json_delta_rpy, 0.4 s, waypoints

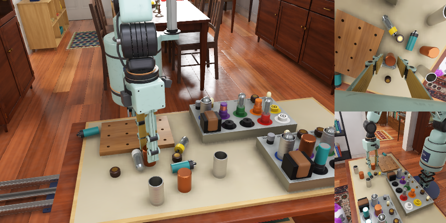R 757 -4 70, 0 0 -100, 97 25 0, 56. Base. Camera 1453 -40 617, -85 12 -52, 16 99 -3

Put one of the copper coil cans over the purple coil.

{"arm": {"position": {"x": 0.1, "y": 0.0, "z": -0.1}, "grip": 0.17}}
